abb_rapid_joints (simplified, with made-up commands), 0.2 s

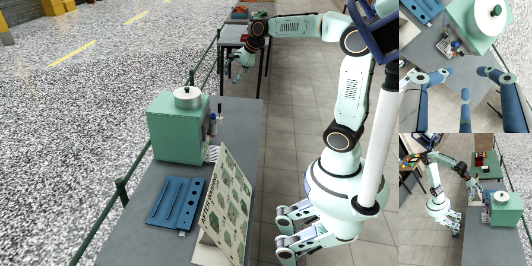R joints 28 -8 100 13 54 39, 432 -185 1211, 44 -11 -89, 26 -94 24, 50, tips 0 -33 146, 28 16 147, -29 16 147. Torso joints 242. Base. Camera 302 924 1714, 21 -78 -59, -97 -24 -4
MoveAbsJ [28.4,-8.1,100.1,13.2,53.7,39.3], v10, fine, tool0;
g_MoveTo 50.0;
Set_thumb [0.0,-33.3,146.2];
Set_index [28.4,16.3,146.9];
Set_middle [-28.7,16.2,146.5];
Set_torso [242.2];
Set_base [0.0,0.0,0.0];

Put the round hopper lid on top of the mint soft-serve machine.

Stop;
